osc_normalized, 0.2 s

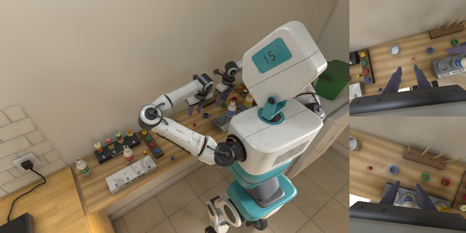R 464 -74 72, 11 5 -99, 25 -97 -2, 56. L 404 155 146, 29 1 -96, 0 -100 -1, 42. Base. Camera -282 566 921, 65 -28 -71, -43 -90 -4

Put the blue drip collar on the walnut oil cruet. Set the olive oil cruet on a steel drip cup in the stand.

[0.068, 0.236, -0.148, -0.030, 0.080, -0.095, 0.12, 0.009, 0.302, -0.001, 0.006, -0.013, 0.109, 0.34, 0.000, 0.000, 0.000]
